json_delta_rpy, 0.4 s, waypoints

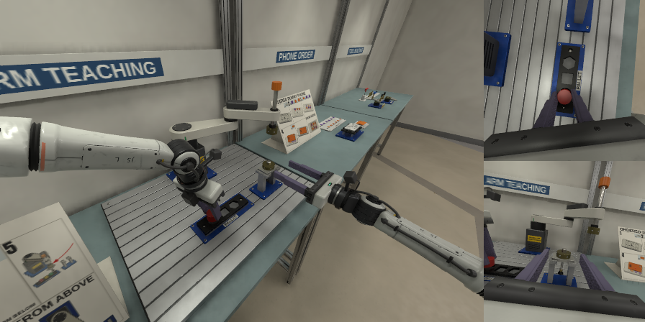R 606 -275 134, 85 52 -2, 52 -85 0, 79. L 542 -7 52, 19 -17 -97, -68 -73 0, 34. Base. Camera 156 -19 505, 81 -18 -56, -22 -98 0

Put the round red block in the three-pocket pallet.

{"right": {"position": {"x": 0.0, "y": 0.0, "z": 0.1}}, "left": {"position": {"x": 0.1, "y": 0.0, "z": -12.6}, "grip": 0.19}}
